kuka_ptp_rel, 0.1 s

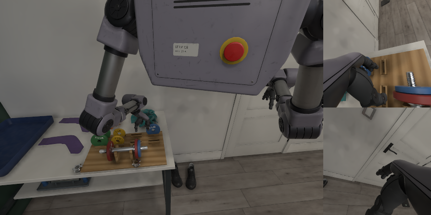R joints 9 16 99 15 -71 3, 531 -362 1147, 0 0 -100, 100 0 0, 96, tips 15 -12 123, 26 105 124, 5 106 125, -16 106 122, -40 102 103. L joints -23 20 104 27 -63 -34, 278 358 980, -22 22 -95, -78 55 30, 71, tips 15 -18 125, 25 -101 126, 5 -106 125, -16 -105 122, -35 -80 109. Torso joints 773. Base. Camera -405 -18 1590, 82 28 -51, 31 -95 -2

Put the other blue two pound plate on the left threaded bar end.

L: PTP_REL {A1 1.21, A2 -1.03, A3 -1.04, A4 -2.10, A5 1.03, A6 3.71}
L: GRIP(59.5)
L: SET_thumb({thumb_x -1.0, thumb_y 13.6, thumb_z 2.8})
L: SET_index({index_x 0.0, index_y -5.9, index_z -1.9})
L: SET_middle({middle_x 0.0, middle_y -1.9, middle_z -1.0})
L: SET_ring({ring_x 0.0, ring_y 1.0, ring_z 0.0})
L: SET_little({little_x 3.7, little_y 18.5, little_z 3.4})
